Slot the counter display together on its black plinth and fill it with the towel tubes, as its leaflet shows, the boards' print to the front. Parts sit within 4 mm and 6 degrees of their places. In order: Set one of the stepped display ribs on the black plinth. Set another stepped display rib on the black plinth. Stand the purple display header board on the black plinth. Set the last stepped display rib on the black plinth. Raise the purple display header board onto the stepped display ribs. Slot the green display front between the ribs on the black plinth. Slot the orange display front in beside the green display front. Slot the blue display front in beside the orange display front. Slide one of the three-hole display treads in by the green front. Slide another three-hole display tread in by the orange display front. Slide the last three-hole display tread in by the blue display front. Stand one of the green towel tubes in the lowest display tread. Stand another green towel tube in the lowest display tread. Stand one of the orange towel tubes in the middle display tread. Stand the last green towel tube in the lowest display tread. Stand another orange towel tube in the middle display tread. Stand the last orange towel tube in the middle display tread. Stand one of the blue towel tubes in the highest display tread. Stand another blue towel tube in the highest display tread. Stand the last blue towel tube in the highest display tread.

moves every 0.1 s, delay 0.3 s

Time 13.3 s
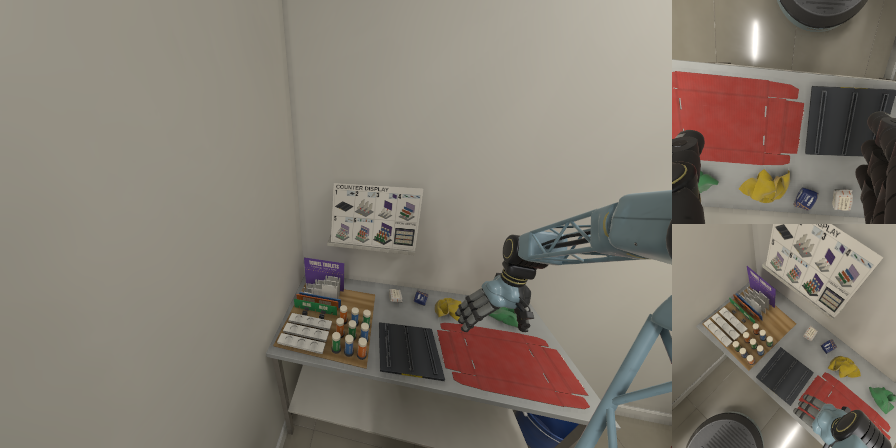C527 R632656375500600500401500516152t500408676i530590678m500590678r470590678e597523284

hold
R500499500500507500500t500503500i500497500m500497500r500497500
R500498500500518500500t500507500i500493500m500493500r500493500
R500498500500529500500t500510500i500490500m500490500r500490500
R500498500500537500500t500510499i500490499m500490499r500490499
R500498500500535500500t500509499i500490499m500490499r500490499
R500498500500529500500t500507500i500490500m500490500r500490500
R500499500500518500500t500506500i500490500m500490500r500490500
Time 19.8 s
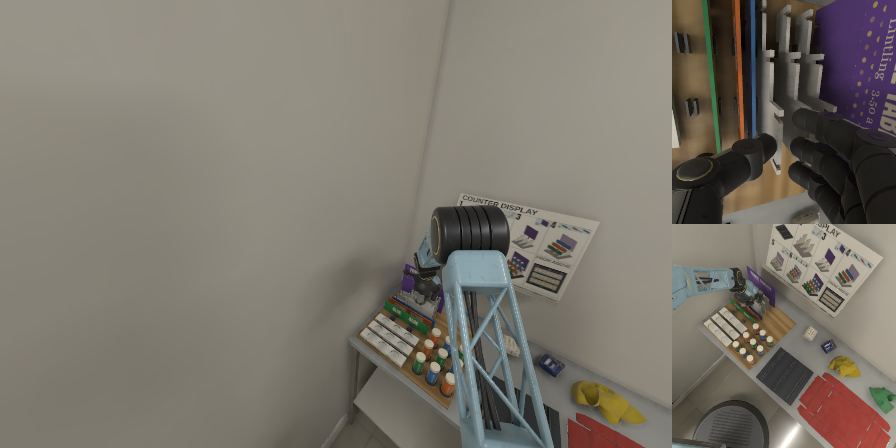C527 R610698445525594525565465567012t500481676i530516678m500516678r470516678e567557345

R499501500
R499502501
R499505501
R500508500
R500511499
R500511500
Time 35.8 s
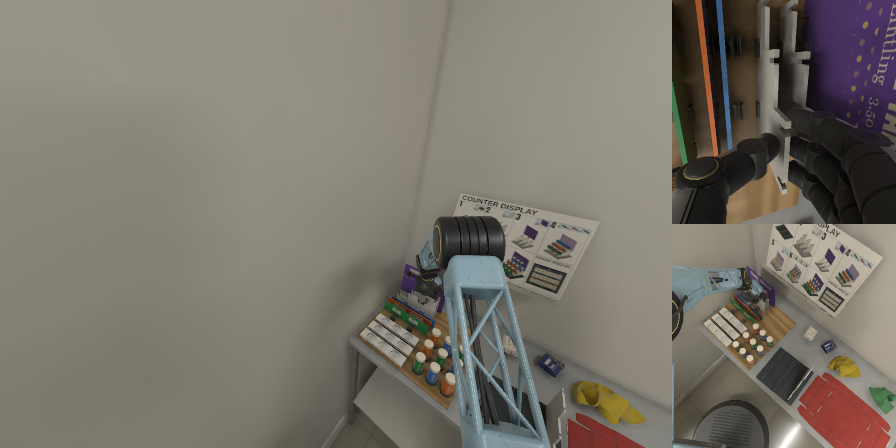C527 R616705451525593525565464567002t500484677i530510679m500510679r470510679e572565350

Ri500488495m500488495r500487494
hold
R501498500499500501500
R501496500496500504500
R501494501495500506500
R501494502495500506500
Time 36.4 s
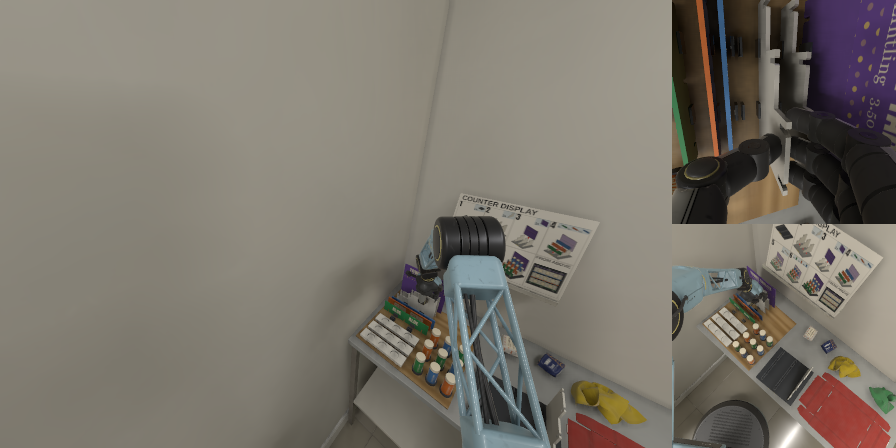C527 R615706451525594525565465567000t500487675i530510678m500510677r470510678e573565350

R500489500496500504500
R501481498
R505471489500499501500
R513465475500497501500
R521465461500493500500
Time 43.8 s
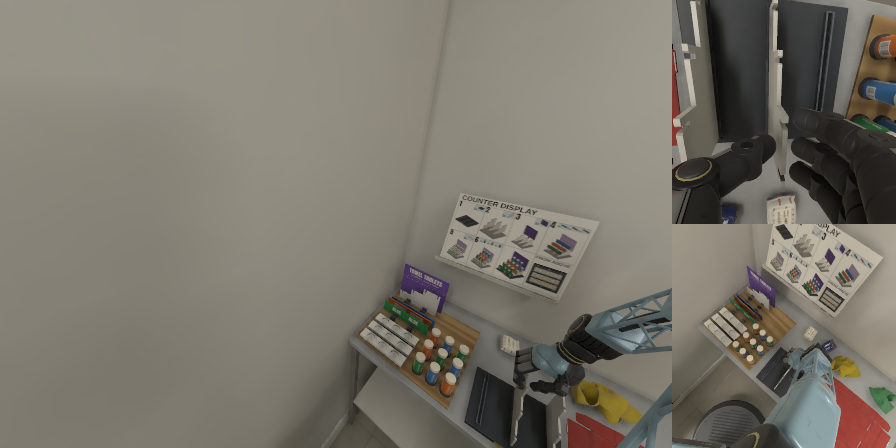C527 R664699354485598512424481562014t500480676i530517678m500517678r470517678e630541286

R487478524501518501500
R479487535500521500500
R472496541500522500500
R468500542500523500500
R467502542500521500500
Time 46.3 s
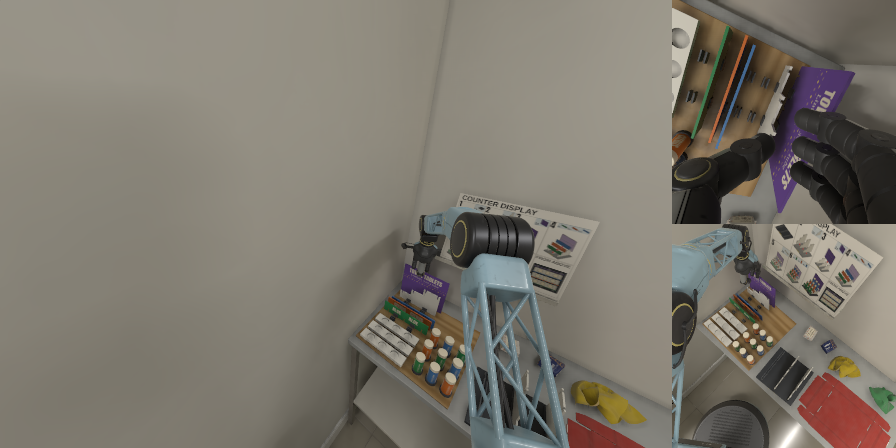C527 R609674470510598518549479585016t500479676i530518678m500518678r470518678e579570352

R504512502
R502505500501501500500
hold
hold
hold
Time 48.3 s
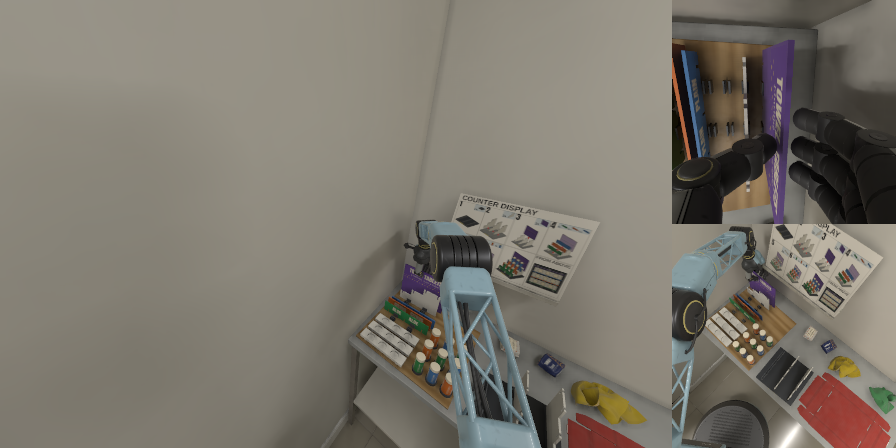C527 R616687477518597515568477570010t500482676i530515678m500515678r470515678e577582360

Rt500502500i500495500m500496500r500494500
Rt500499500i500500499m500495501r500500499
Rt500505498i500498499m500499500r500497499
R502502499502500502500t500515493i500494497m500495497r500493496
Rt500523489i500489496m500491495r500488495
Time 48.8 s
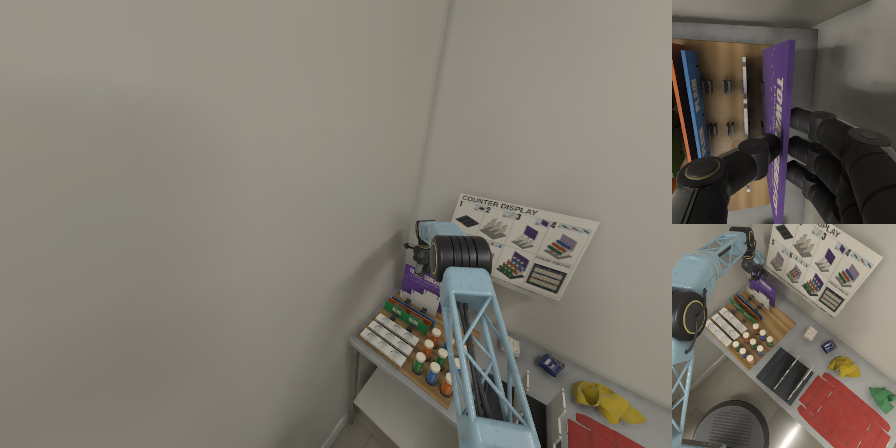C527 R616687477517597515568477570002t500485677i530511678m500511679r470511679e577582360

Rt500524488i500487495m500489494r500487494
R503500499
R503493499501500503500t500522489
R503484499500500504500
R504477499500501504500
R503476499500501504500
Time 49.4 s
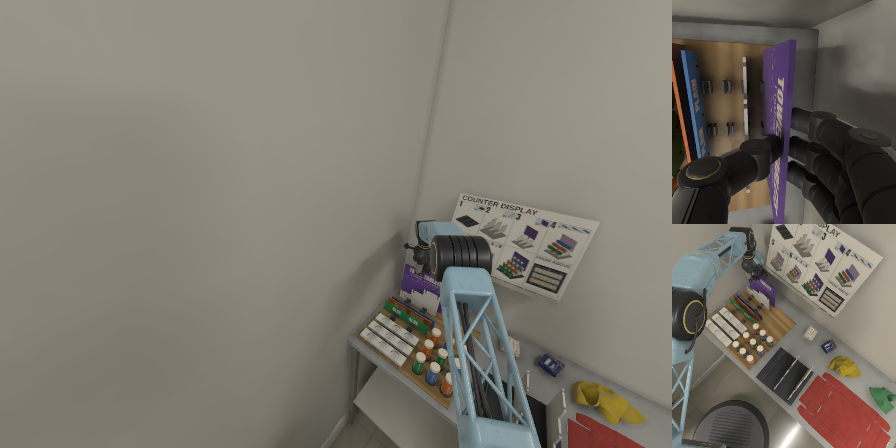C527 R616687476517597515568477570000t500488675i530510678m500510678r470510678e578582360

R504477499500500503500
R504481498
R504488498
hold
hold
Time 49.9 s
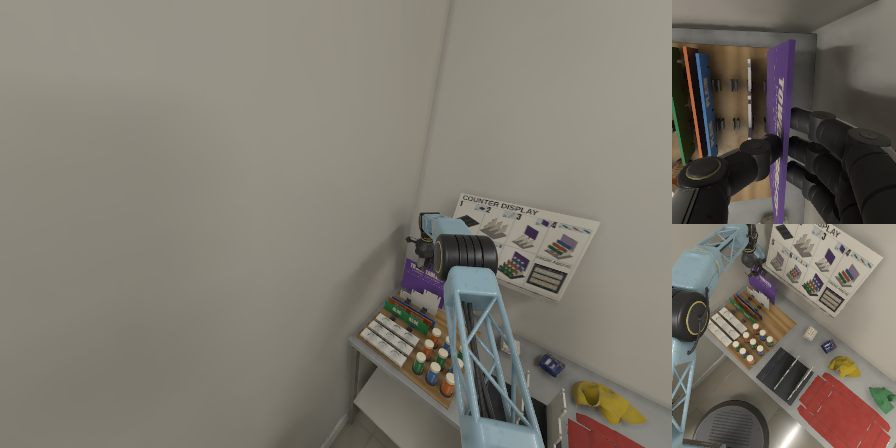C527 R616677476513598512568482571000t500488675i530510678m500510677r470510678e579581358

R504497498
R504496498
R504493498
R504490498
R504491498
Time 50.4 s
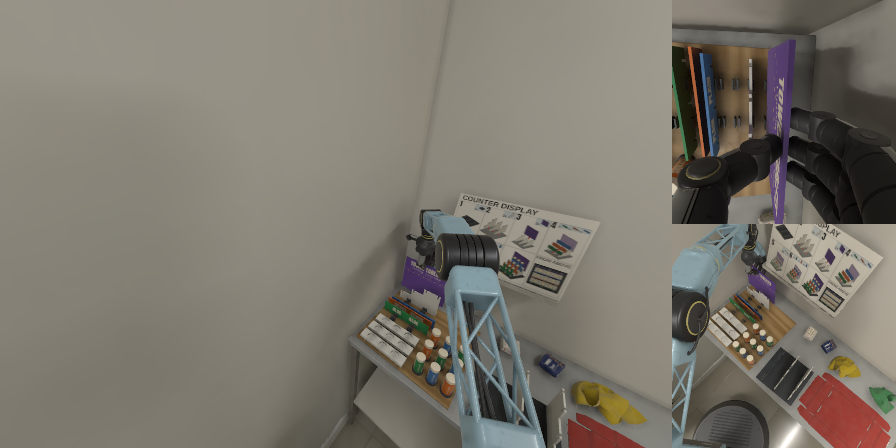C527 R616676476513598513568482571000t500488675i530510678m500510677r470510678e580581358

hold
hold
R504493498
R505490498
R505490498
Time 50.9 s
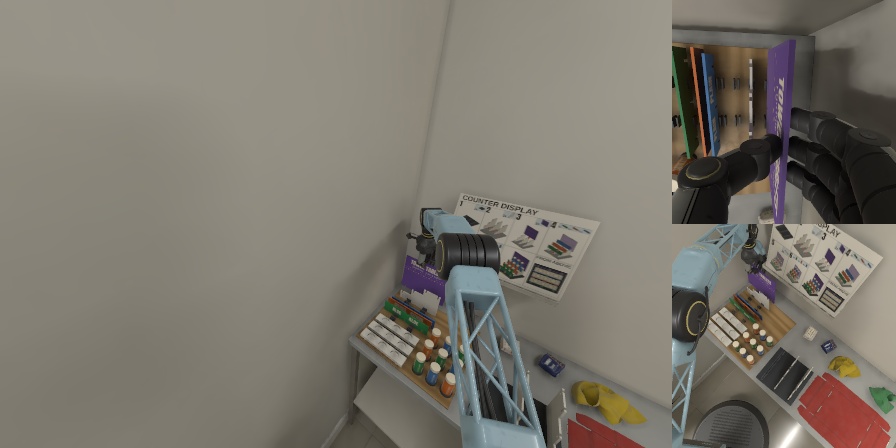C527 R616674476513598512568482571000t500488675i530510678m500510677r470510678e580580358

hold
hold
R499496497
R495496497
R495496497
hold
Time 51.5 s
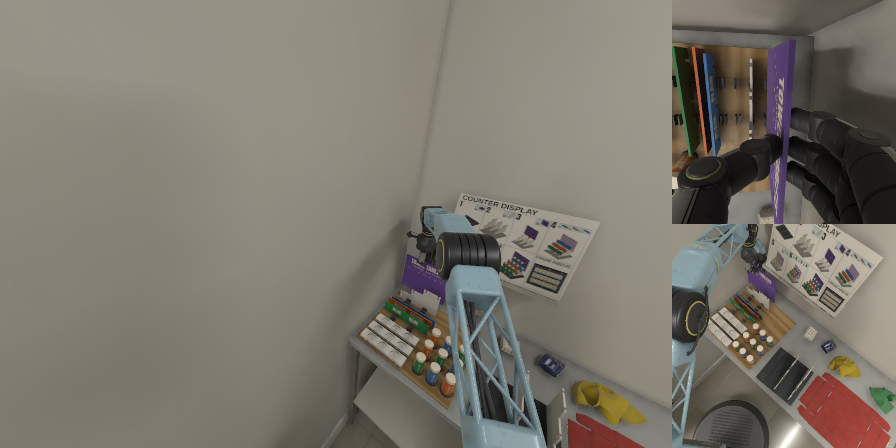C527 R616672476513598512568482571000t500488675i530510678m500510677r470510678e579579357

hold
hold
R496489501501501499500
R492477501503500498500
R486462495505500496500
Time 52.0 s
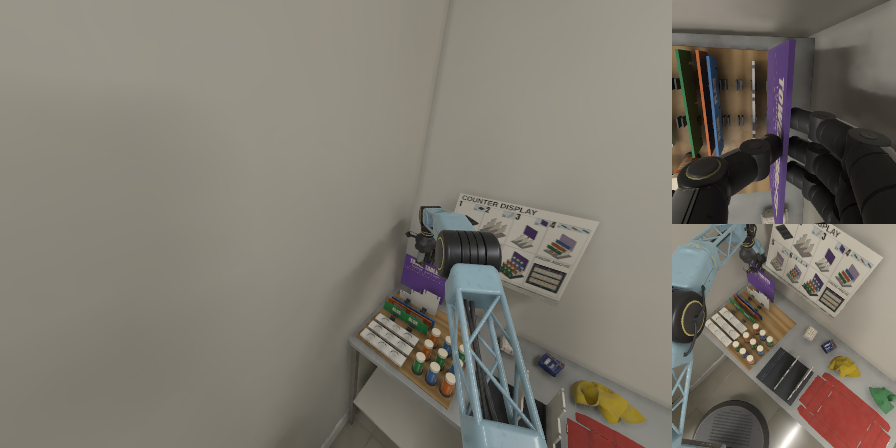C527 R614671476513598513569482571000t500488675i530510678m500510677r470510678e578577357

R484453485505500495500t500520490i500489495r500489495
R488453473504499495500t500522489i500487495m500489495r500488495
R493460465503499496500
R498466459503500496500
R501471454502500497500
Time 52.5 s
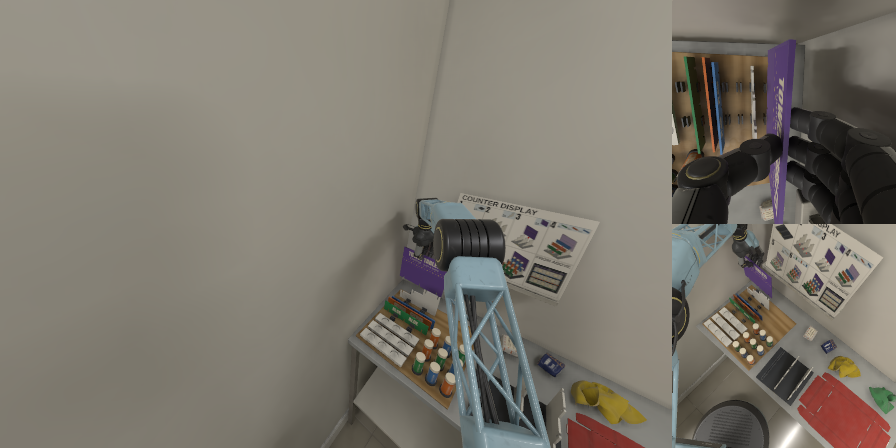C527 R608654472519596520567473569000t500488675i530510678m500510677r470510678e571559346

R503474450501499498500
R507476445500499498500
R509477441
R511479438499499499500
R514481436499499499500
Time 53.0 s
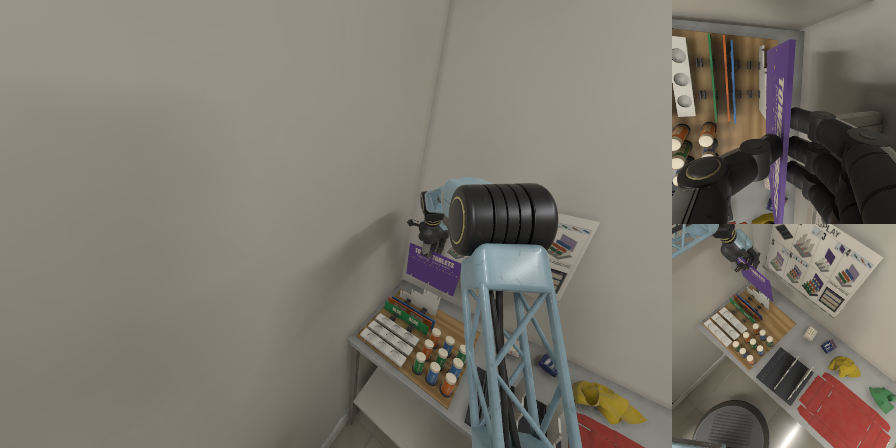C527 R608638448524594525564465568000t500488675i530510678m500510677r470510678e565535321

R516483435499499499500
R518484436
R522487437499499499500
R525490438
R528493438498499500500
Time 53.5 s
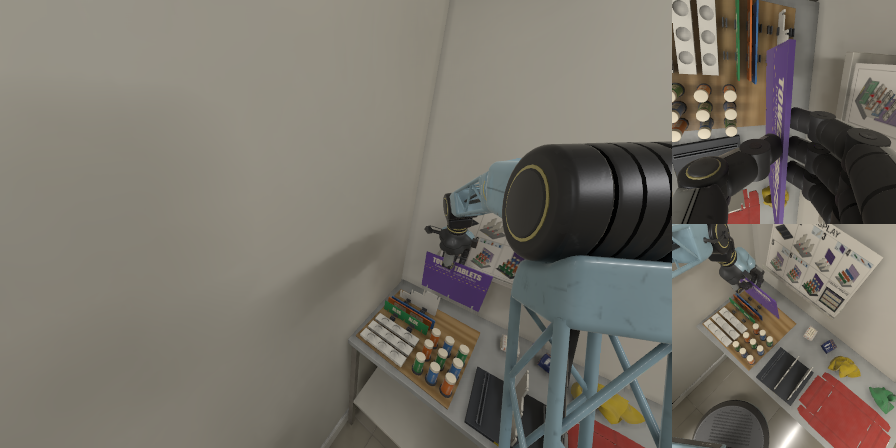C527 R615628414525593527562463569000t500488675i530510678m500510677r470510678e565519290

R532495441
R540501446498500500500
R547507452497500500500
R553514463497499501500
R557519473498499501500
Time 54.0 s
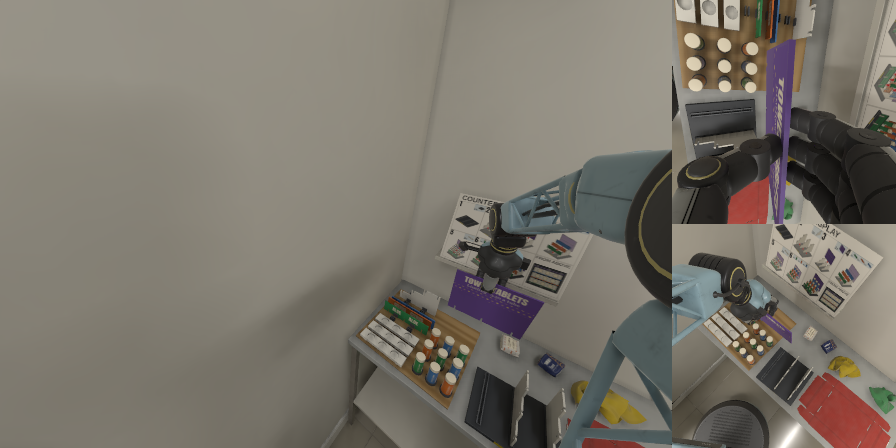C527 R630624380525593527560463571000t500488675i530510678m500510677r470510678e565513266

R560526484498500500500
R559531493498500500500
R557536499498500500500
R552539502498500500500
R537540499
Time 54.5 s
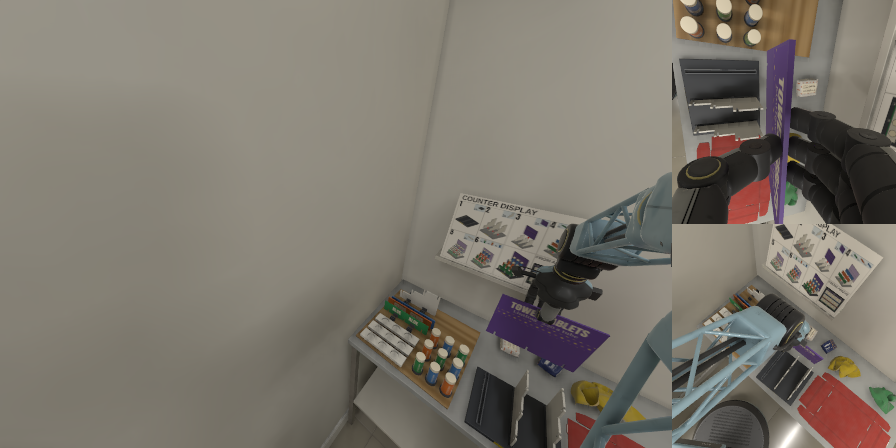C527 R660634364524594523560467573000t500488675i530510678m500510677r470510678e575516277

R519541495
R502548491500500499500
R492557490
R491558493
R494551496
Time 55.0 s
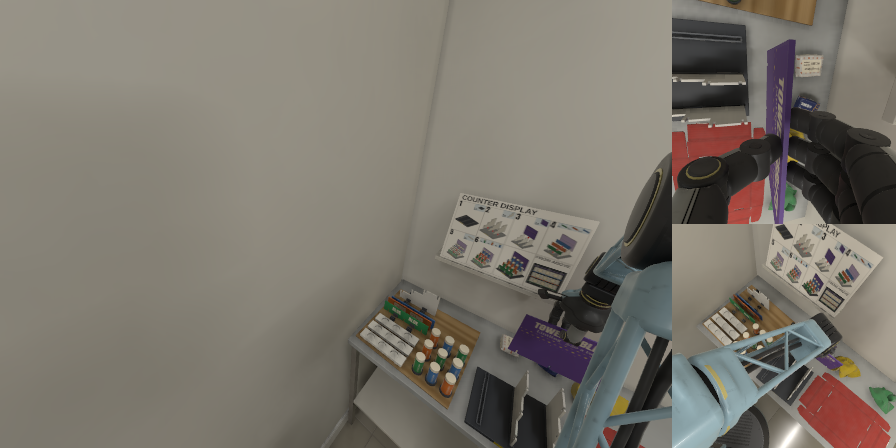C527 R680656362523595521560469574000t500488675i530510678m500510677r470510678e590524293

R496537498
R498524500
R499511500
hold
hold
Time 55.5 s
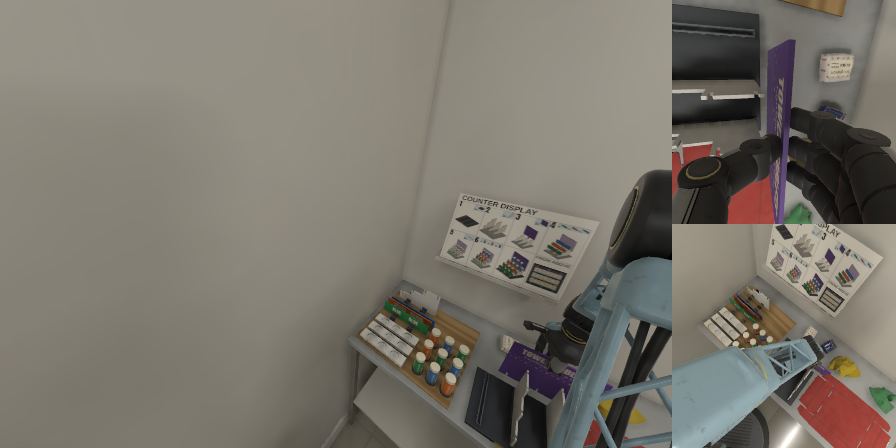C527 R677683359523595520560470574000t500488675i530510678m500510677r470510678e600531301

hold
hold
R499501499501499501500
R498502498
R499503497
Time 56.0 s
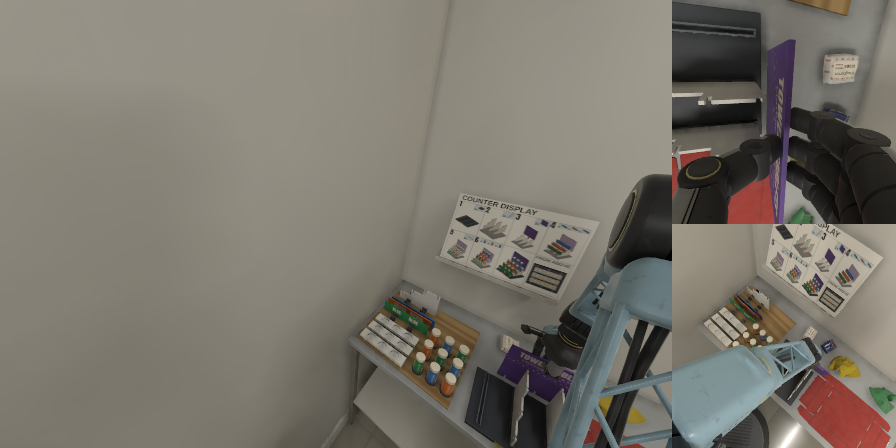C527 R677684360523595521560469574000t500488675i530510678m500510677r470510678e600531301

R498503498
R498504498
R500505498
R500506500
R500506500
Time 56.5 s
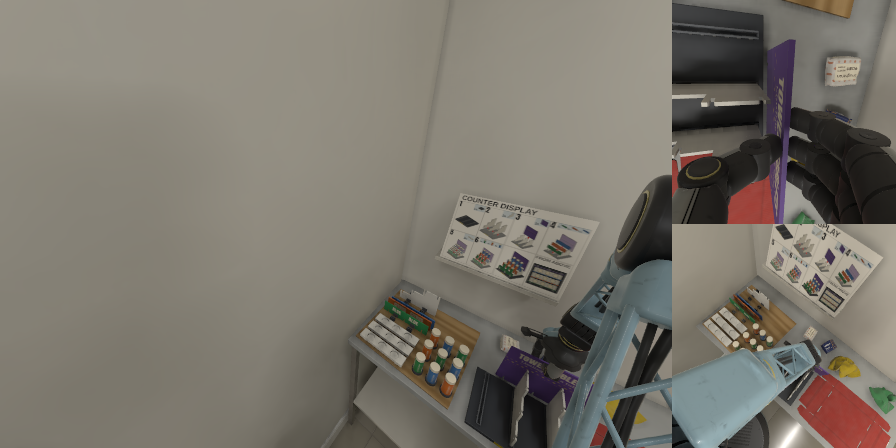C527 R676686359522595522560469574000t500488675i530510678m500510677r470510678e602531300

R499505500
R499505500
R500505500
R500499500
Rt500521490i500487494m500488495r500488496
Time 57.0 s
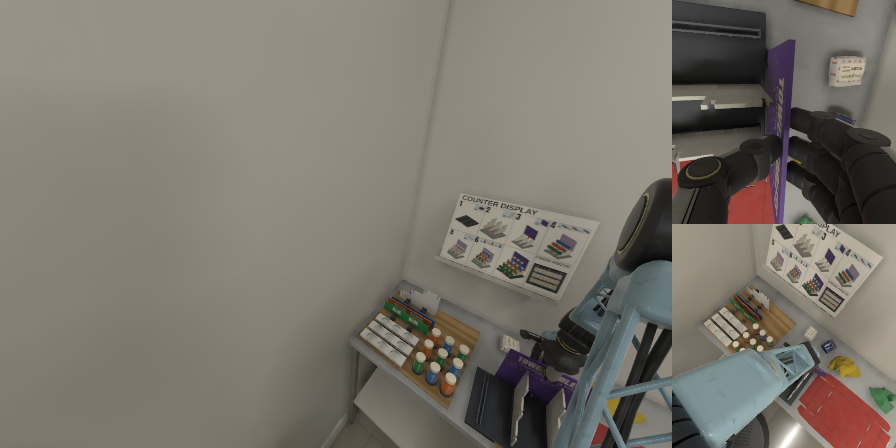C527 R676689359522595522560469574000t500488675i530510678m500510677r470510678e604532301

hold
hold
hold
hold
R500500500500501500500t500520490i500489495m500489495r500489495
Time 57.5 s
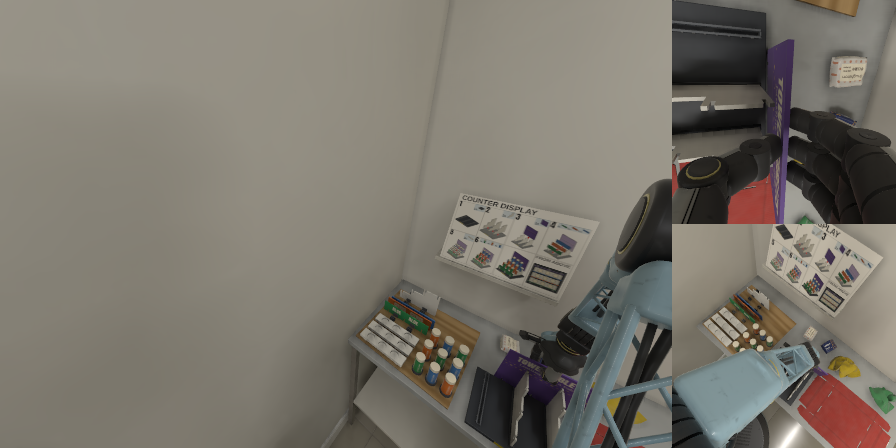C527 R676689359522595522560469574000t500487676i530509678m500510677r470510678e604532301

Rt500509496i500495498m500495498r500495498
Rt500499500i500500501m500501500r500500501
Ri500501500r500501500
Rm500501500
Rt500500499i500501499r500501499
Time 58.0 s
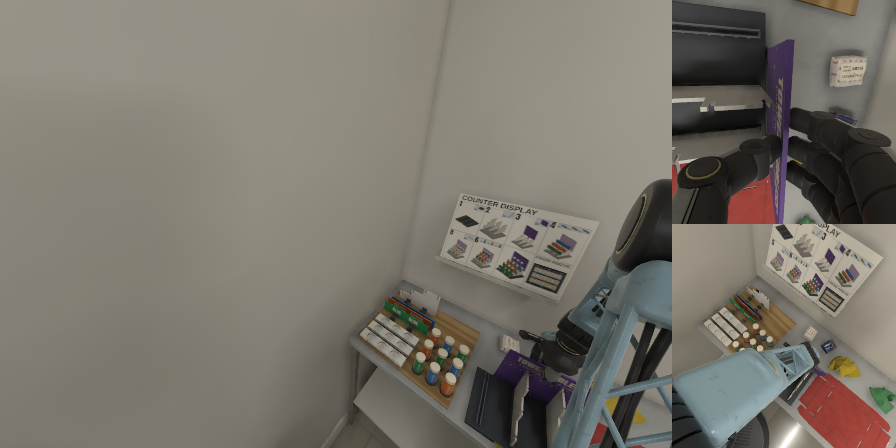C527 R676689359522595521560469574001t500486676i530510678m500511678r470511679e604532301

Rt500499500i500502500m500502500r500502500
Rt500495500i500506500m500505500r500507500
Rt500490500i500508500m500508500r500509500
Rt500493500i500507500r500507499
hold
Rt500499500r500501500
hold
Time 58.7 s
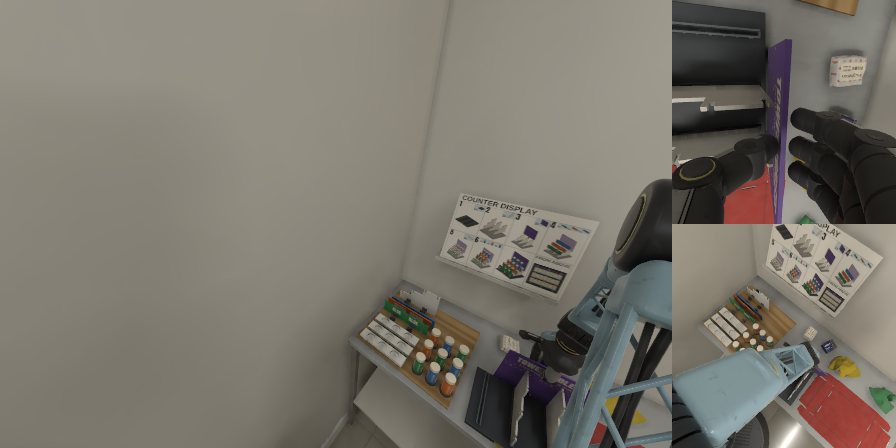C527 R676689359522595521560469574015t500479676i530518678m500518678r470519679e604532301

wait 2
R499491499
R497483498
R491482499500500501500
R482487504500501501500t500502500i500499500m500498500r500498500
R468491515499501501500t500503499m500499500r500498499e480492499
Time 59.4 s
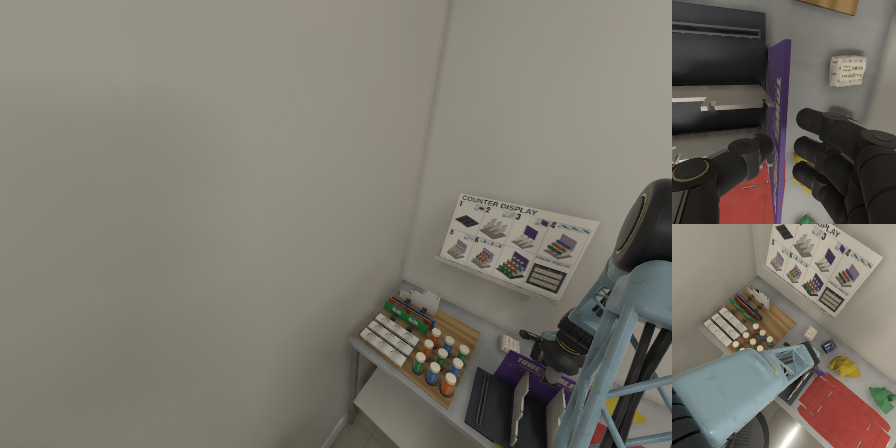C527 R676687358522595522560469574020t500477676i530520678m500520678r470521678e601531299

R456494525499501501500t500506498i500497499m500497499r500496499e482494501
R455498536499502501500t500501500i500499500m500499500r500499500e486499507
R460502546499502502500t500503499i500499500m500498500r500498500e489505518
R467506555t500499501m500501501r500501501e489512530
R472509560500501501500t500499501e489517537
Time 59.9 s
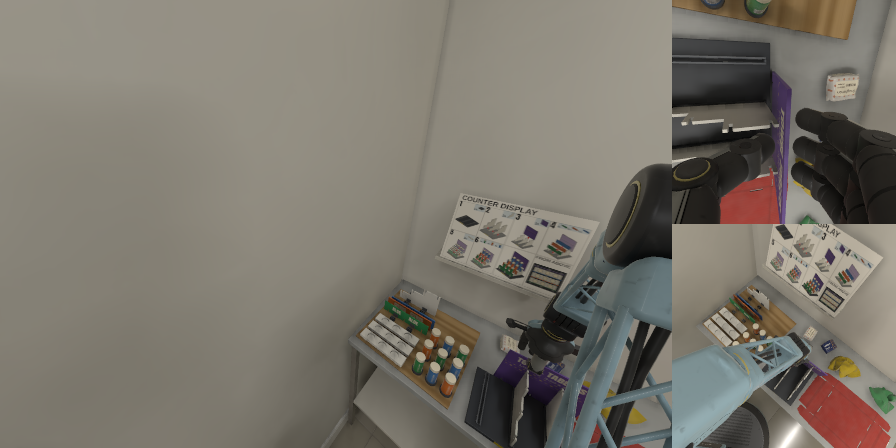C527 R661681366521596521562470573014t500481675i530519678m500518678r470518678e593527300

R474512562500502501500m500501500r500501500
R476513561
R475513561501501501500
R474513560501502501500
R475513560500502501500
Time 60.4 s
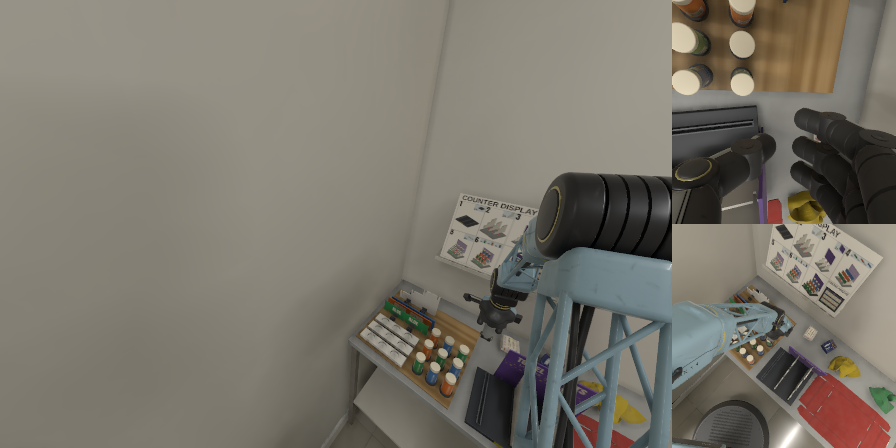C527 R644686397519596519565473571016t500480676i530518678m500519678r470519678e586537319

R476512561500501501500
R477510562
R478509562
R480508558501500500500
R483508551
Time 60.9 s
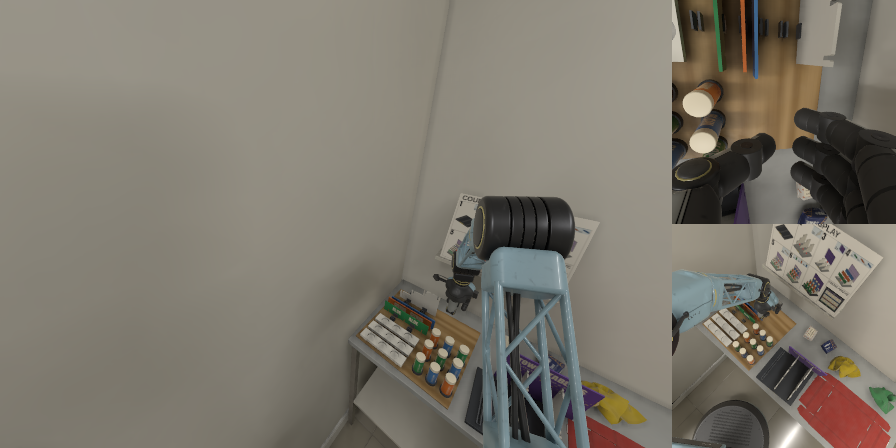C527 R630693430518597517568475569016t500479676i530518678m500519678r470519678e579554340

R490508535
R495509518
R499506506
hold
hold
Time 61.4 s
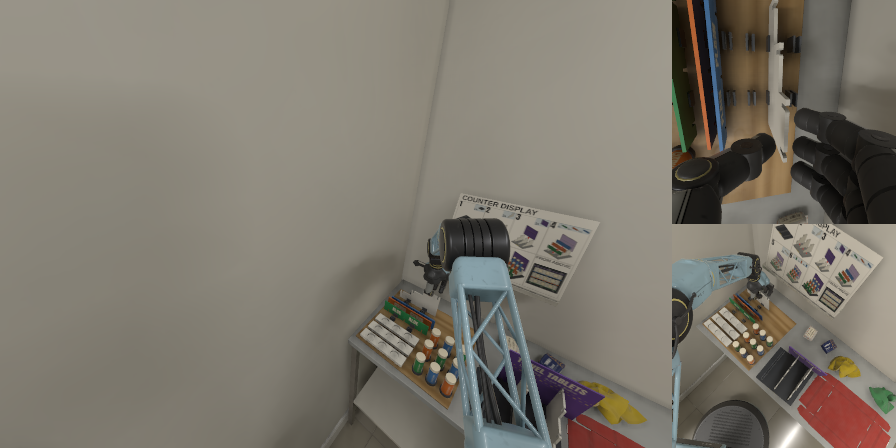C527 R621697456518597517568475569016t500479676i530518678m500519678r470519678e575569353

R500500499
hold
hold
R500500499
hold
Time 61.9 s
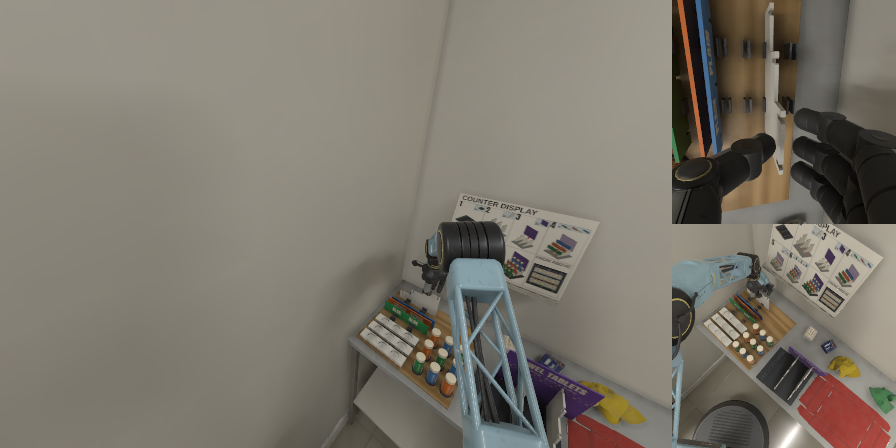C527 R621698457518597518568475569016t500479676i530518678m500519678r470519678e575569353

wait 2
R500501501
R501502501
R500506500
R500509500
R500511500
R500511500
R500510500
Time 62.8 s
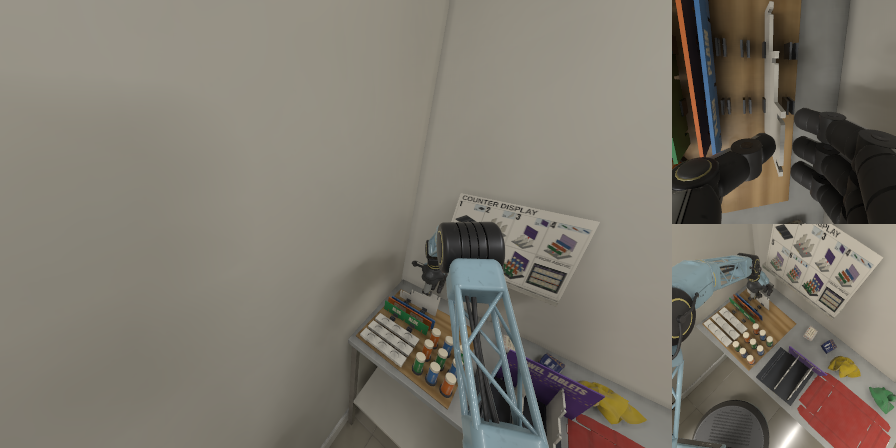C527 R621700457518597518568475569016t500479676i530518678m500519678r470519678e576571354

R500507500t500502500i500499500m500498500r500498500
R500505500t500505500i500496500m500495500r500495500
Rt500505500
Rt500505500i500496500m500495500r500495500
Rt500505500i500496500m500495500r500495500
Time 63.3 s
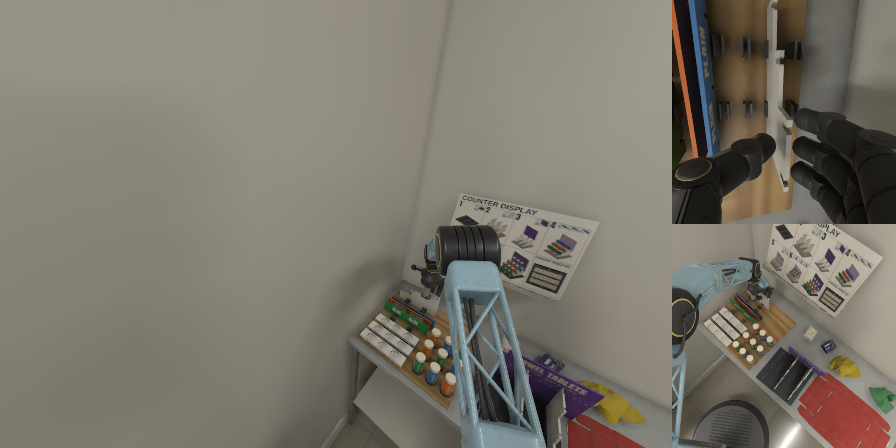C527 R621705457518597518568475569014t500480676i530518678m500518678r470518678e576573355

Rt500505500i500496500m500495500r500495500
Rt500501500i500496500m500495500r500498500
Ri500496500m500500499r500500499
Rt500506497i500499499m500497498r500496498
Rt500516493i500495498m500493497r500492497
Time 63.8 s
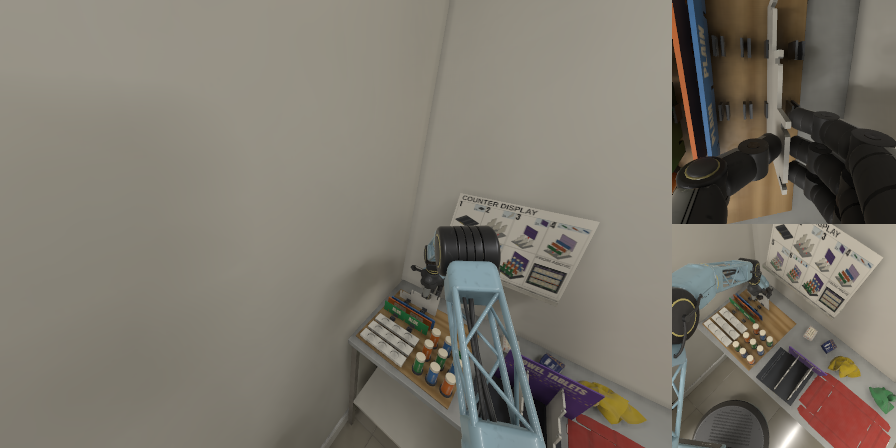C527 R621706457518597518568475569002t500486677i530512678m500511679r470512679e576573355

Rt500523489i500491496m500488496r500488496
Rt500524488i500489495m500487495r500487495
R500497500498500502500
R501494500496500504500
R501493501496500504500
R500493500497500504500
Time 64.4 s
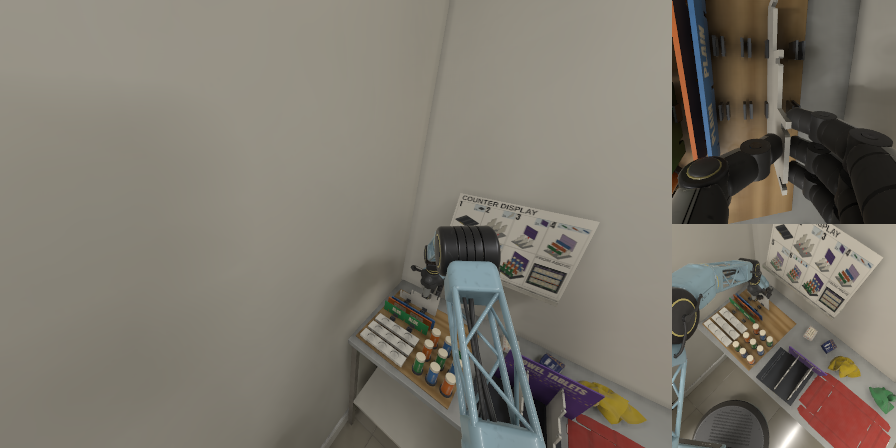C527 R621706457517597518568475569000t500488676i530510677m500511678r470511678e577574355

R498488499
R496481495
R488472486
R479466476500499499500
R473459469501497499500e472454470
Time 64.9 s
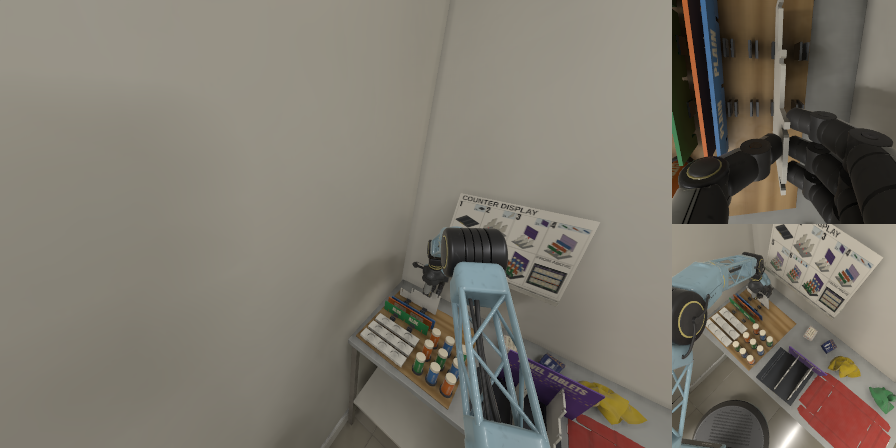C527 R621701457512599513569483570000t500488676i530510677m500510678r470510678e579572354

R469455465501495499500e469452465
R468455464501492499500e467454462
R469458464501488499500e471457459
R470465464500481500500e487461457
R474473464500473500500
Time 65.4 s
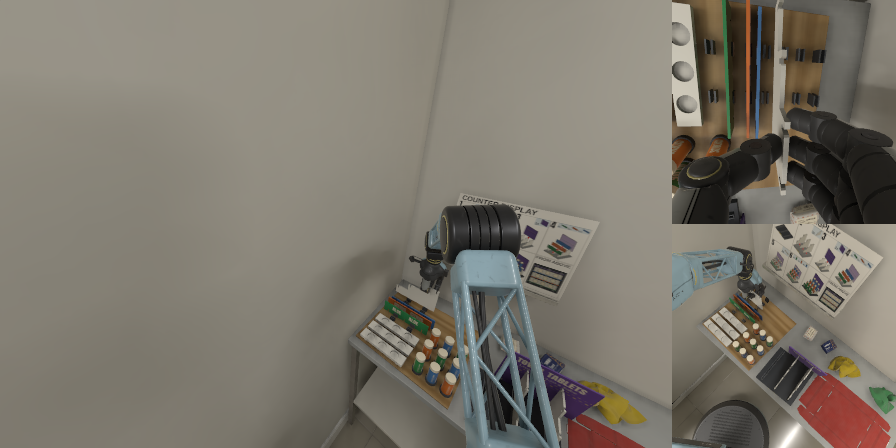C527 R608680442512598516565480574000t500488676i530510677m500510678r470510678e566548337

R485482466499468501500
R497489468499465502500
R510490466498468502500
R524485460498473502500
R534482454498478501500
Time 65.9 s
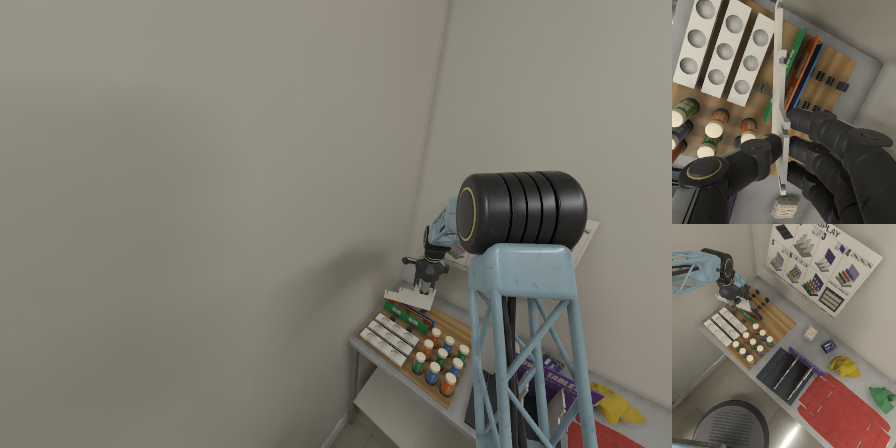C527 R595665424504598521525479594000t500488676i530510677m500510678r470510678e569531316

R542486450498481501500
R547496451498481501500
R548508454498480501500
R548519458498478501500
R547530461498476501500
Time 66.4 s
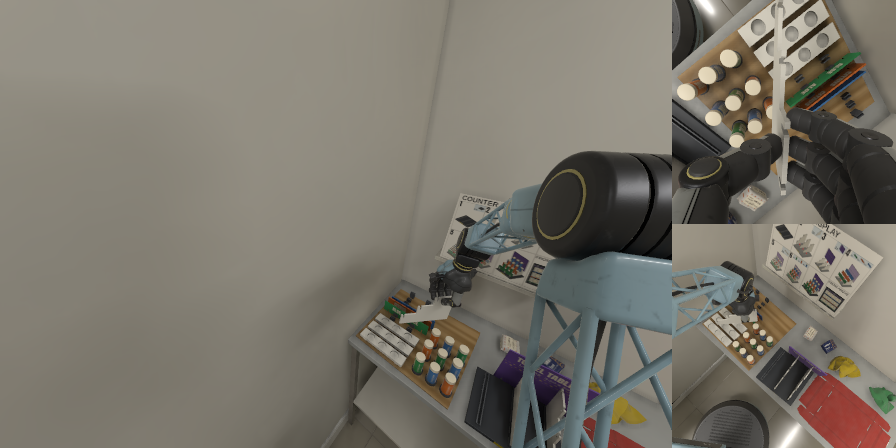C527 R611659400494598518482481596000t500488676i530510677m500510678r470510678e582524298

R545539465498476500500
R542545468499476500500
R536549473499478500500
R529552479499482500500
R519549486499487499500
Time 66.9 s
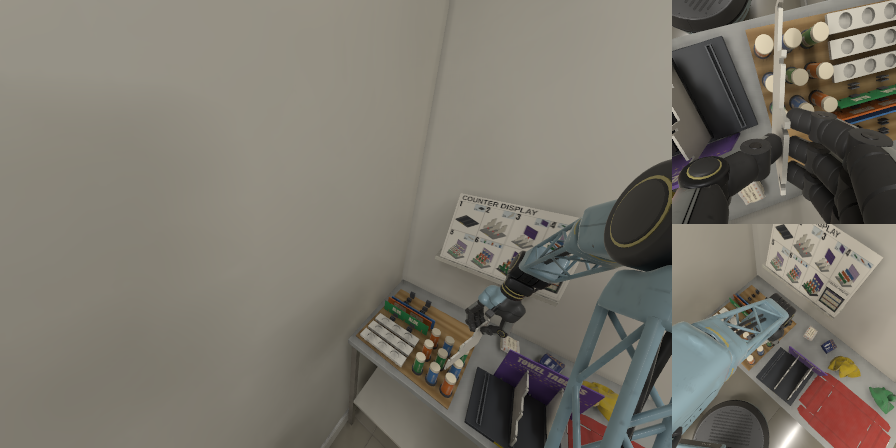C527 R635674378487599511443483580000t500488676i530510677m500510678r470510678e601530297

R510538493500493499500
R502523498
R500509499
hold
hold
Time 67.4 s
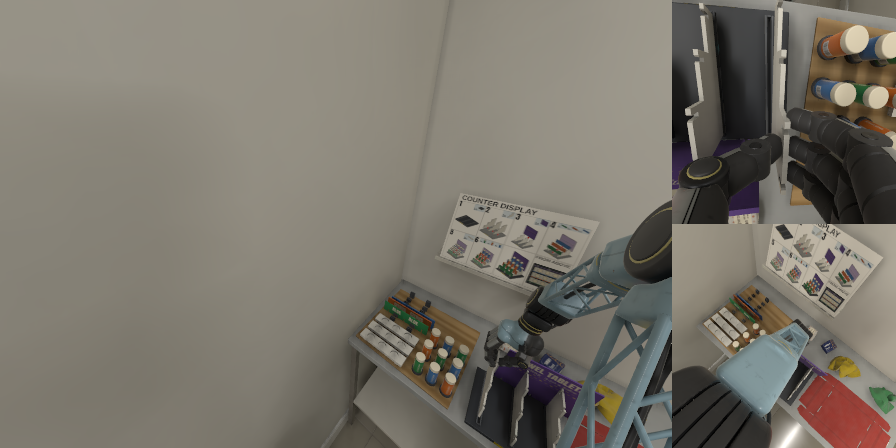C527 R647698369484599507425484564000t500488676i530510677m500510678r470510678e617541304

hold
hold
hold
R500499501
hold
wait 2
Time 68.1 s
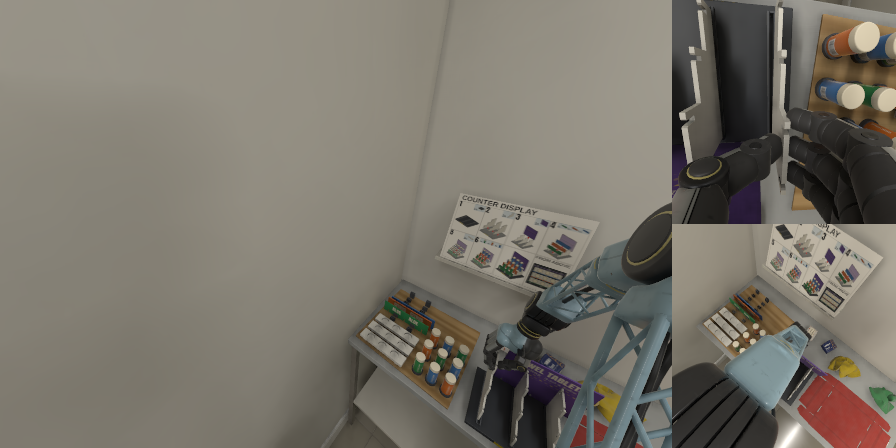C527 R647699369485599507425484564000t500488676i530510677m500510678r470510678e617541304

R500501499
R500503498500499499500
R500504498
R500505499500499499500
R500505500
R500505500
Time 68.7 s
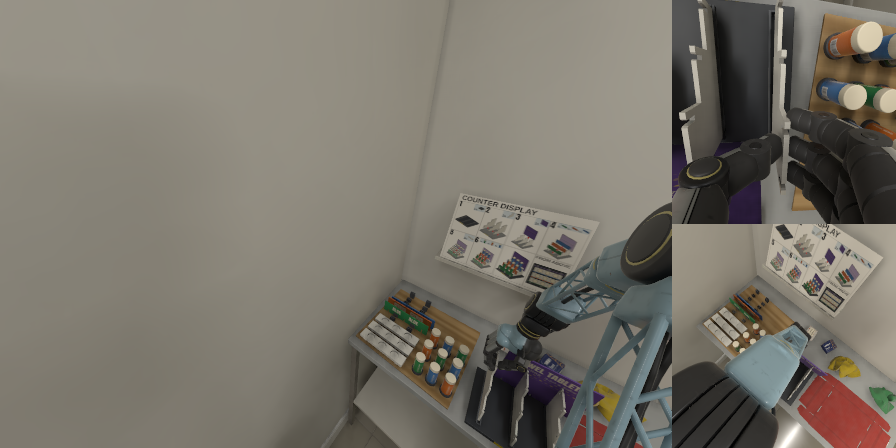C527 R647700369486599507424485563000t500488676i530510677m500510678r470510678e617541305

R500505501
R501504501
R502502502
R500502500501500499500
R498503498502500498500
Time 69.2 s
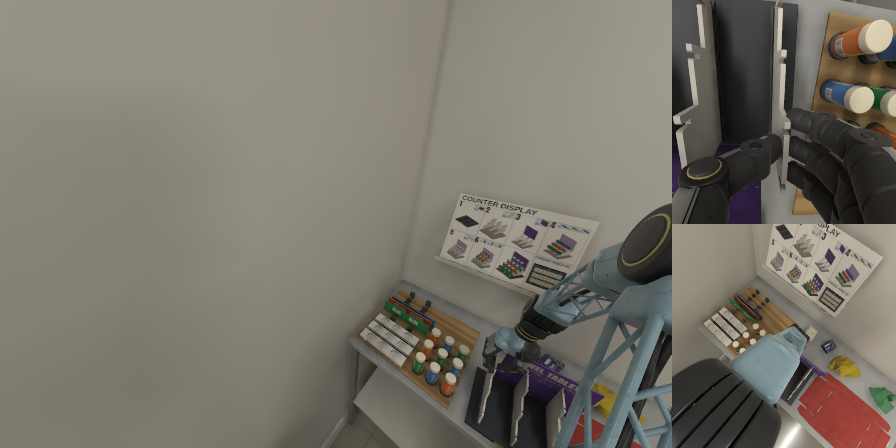C527 R647703369486599507423485563000t500488676i530510677m500510678r470510678e618543306

R498503497502500498500
R498503497502500499500
R499504498
R501499500500500500500
R500499501
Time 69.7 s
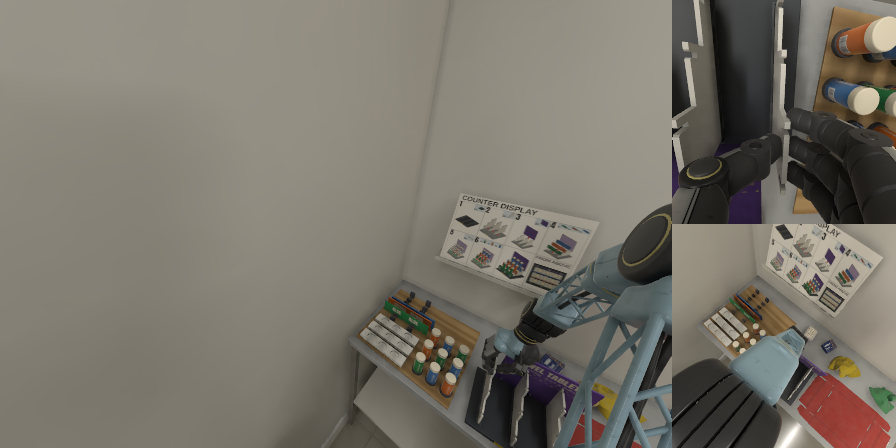C527 R647705369489599509423485562000t500488676i530510677m500510678r470510678e618542305

hold
hold
hold
hold
Rt500517492i500492496m500490496r500491496
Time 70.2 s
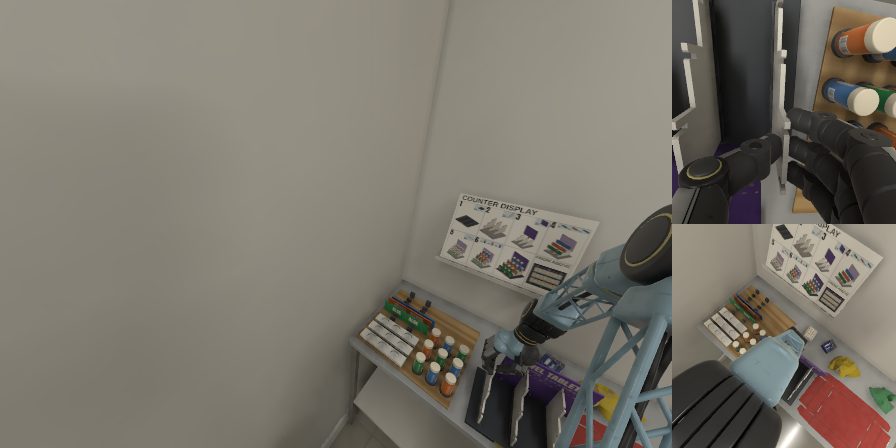C527 R647704369489599509423485562000t500488676i530510677m500510678r470510678e618542305

R500500500500501500500t500506498i500497499m500497499r500497499
Rt500499500i500501500m500501500r500501500
hold
Ri500501500m500501500
Rt500500499i500501500r500501500
Rt500497500i500503500m500503500r500503500
Rt500494500i500505500m500506500r500506500
Rt500494500i500505500r500505500
Rt500497500i500503501m500503500r500503500
hold
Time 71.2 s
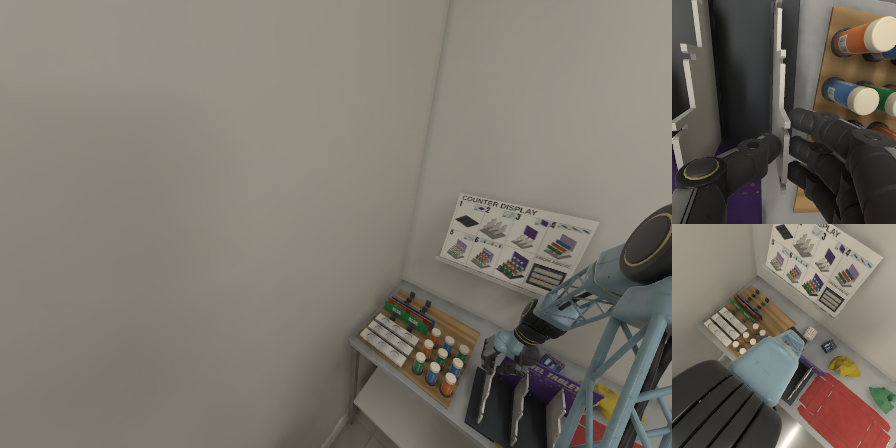C527 R647704369489599510424485563006t500484676i530514678m500514678r470514678e618542305

hold
hold
hold
hold
R500491500
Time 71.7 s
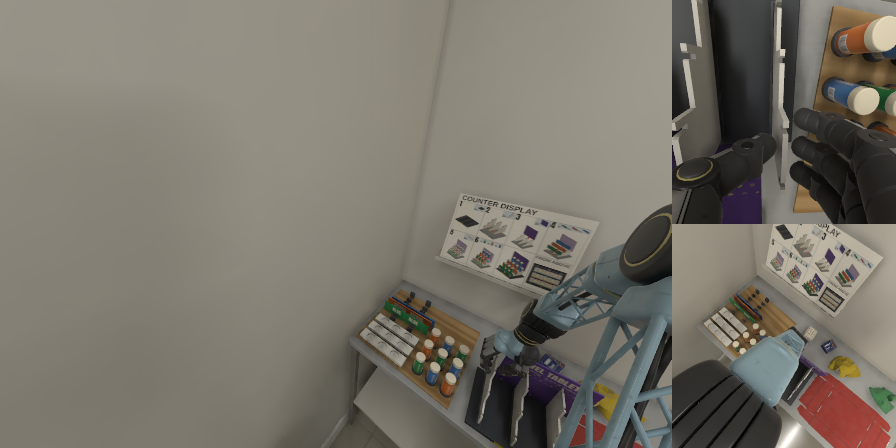C527 R647704369489599510424485563014t500480676i530518679m500518678r470518678e618542305

R500481499
R500472498500502500500
R501467498501506500500t500499500i500501500m500501500r500501500
R504460496501516501500t500496500i500504500m500504500r500504500
R506456493502527502500
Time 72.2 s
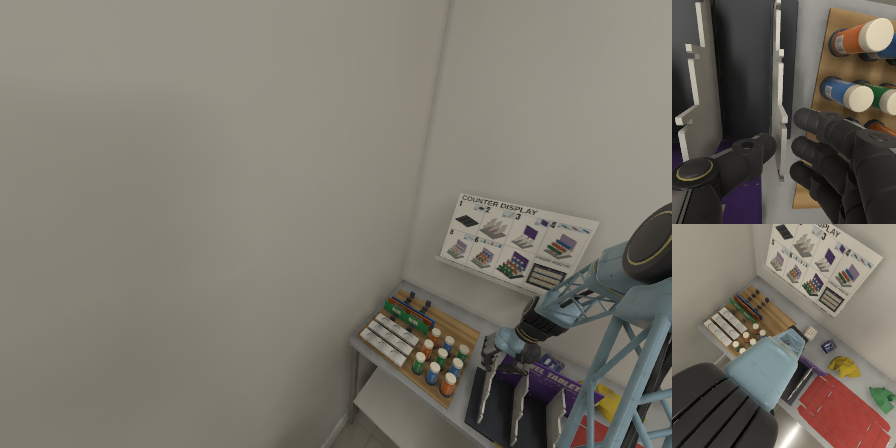C527 R647699368489599510424485563014t500480676i530518679m500518678r470518678e615538302

R507465494503536503500
R509480496503540502500
R515494498504541502500
R520501498504541501500
R528504495504541500500
